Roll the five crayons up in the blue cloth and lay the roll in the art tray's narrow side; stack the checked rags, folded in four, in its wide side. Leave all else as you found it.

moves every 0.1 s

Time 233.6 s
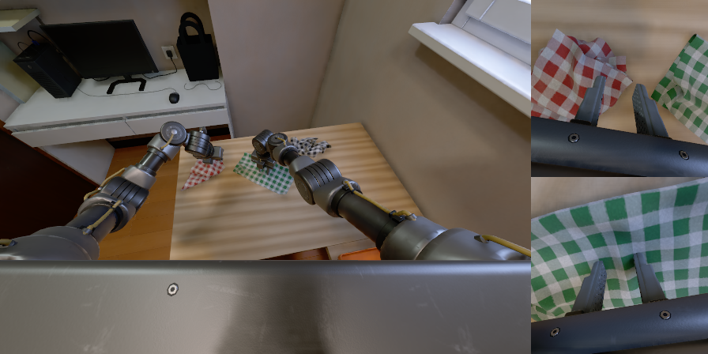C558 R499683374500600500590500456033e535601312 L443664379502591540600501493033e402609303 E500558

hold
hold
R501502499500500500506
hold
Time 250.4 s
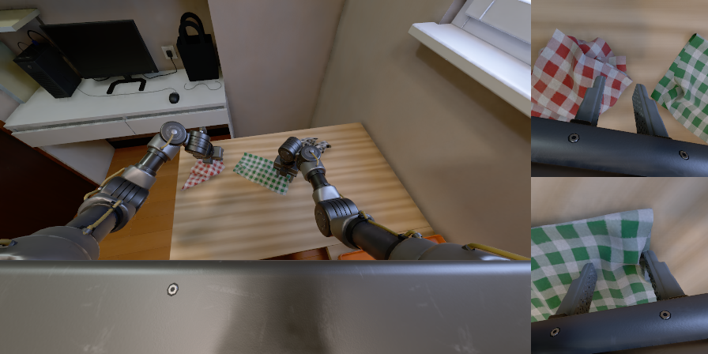C558 R524683364499600501590502456056e552623295 L443663379502591540600501493033e402609303 E500558

hold
R498502500
R497502501500500501496
R496502502
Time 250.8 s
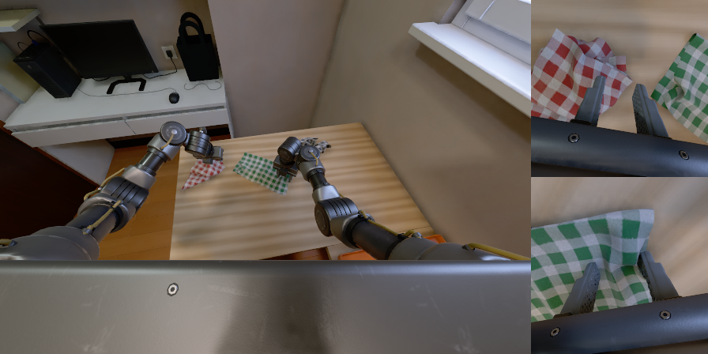C558 R523683364499600501590501456049e552623295 L443663379502591540600501493033e402609303 E500558

R495502502500500500496
R495502501
R496502501500500501496
R497502501
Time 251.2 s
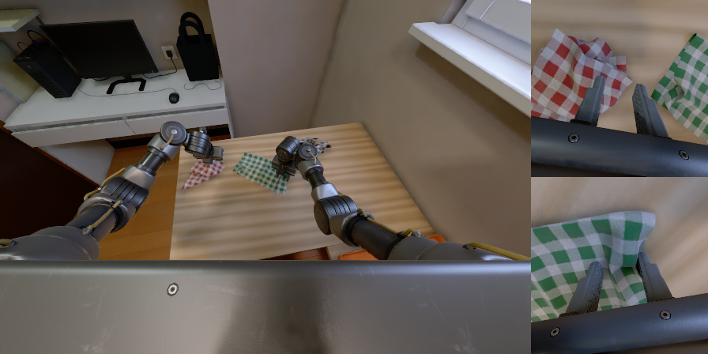C558 R522683365499600501590501456041e551622296 L443663379502591540600501493033e402609303 E500558

R498502500500500501496
hold
R499502500500500500496
hold
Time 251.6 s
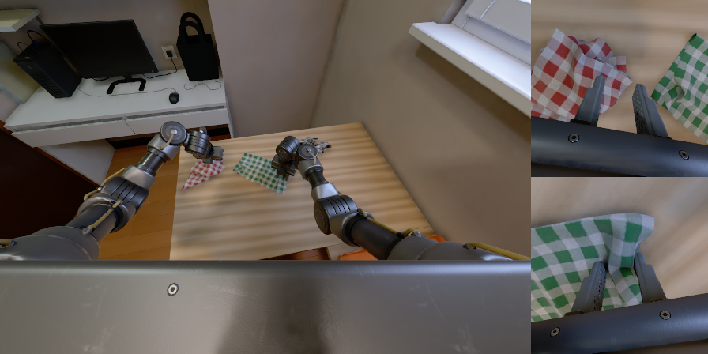C558 R521683365499600501590502456034e551622297 L443663379502591540600501493033e402609303 E500558

hold
R500502499
R499502499500500501496
R498502500
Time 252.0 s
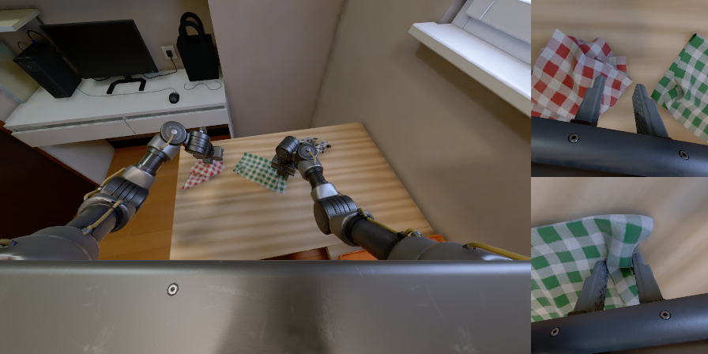C558 R521683365499600501590502456030e551622297 L443663379502591540600501493033e402609303 E500558

R497502501500500500496
R496502502
R496502502500500501496
R495502501
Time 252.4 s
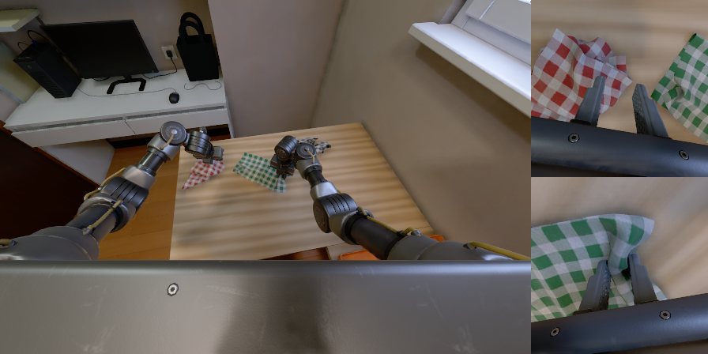C558 R520683366498600501590502456022e551621298 L443663379502591540600501493033e402609303 E500558

R496502501500500501496
R496502501
R497502501500500500496
hold
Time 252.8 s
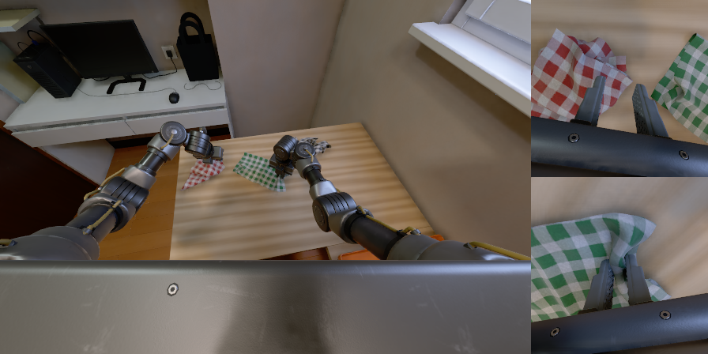C558 R519683367498600501590502456016e550620298 L443663379502591540600501493033e402609303 E500558

R498502500500500501496
hold
R499502500500500500497
hold
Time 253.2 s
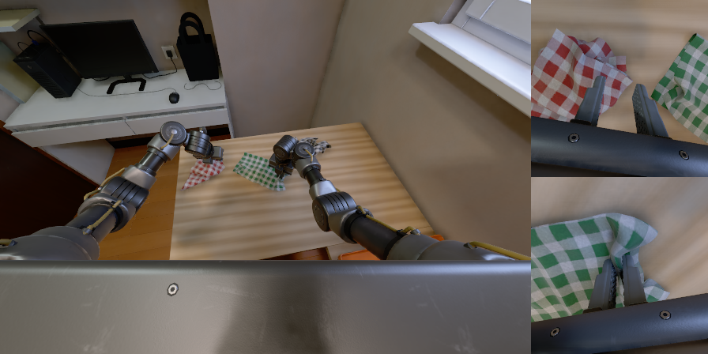C558 R518683367498600502590502456009e550620298 L443663379502591540600501493033e402609303 E500558

R500502499500500500497
hold
hold
hold
R498494500499500501497
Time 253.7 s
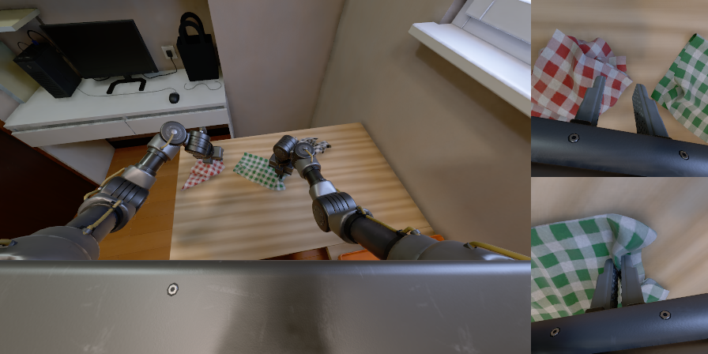C558 R518683367498600502590503456006e550620298 L443663379502591540600501493033e402609303 E500558

R496485501500500501500
R492479503e492496503
R491479504502500500500
R491481505
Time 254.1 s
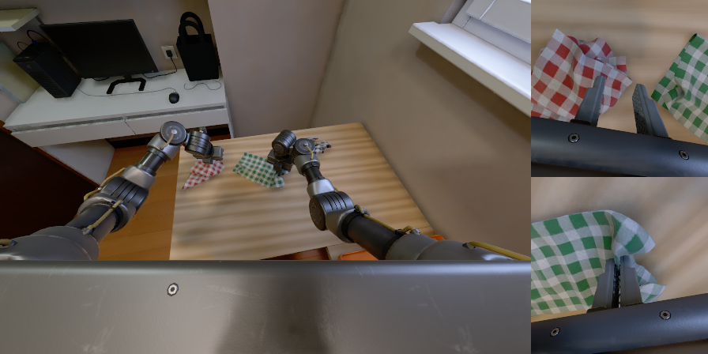C558 R516675368497600503590504456004e547619298 L443663379502591540600501493033e402609303 E500558

R492487503501500500506
R494492502501500500500
R498497501
hold
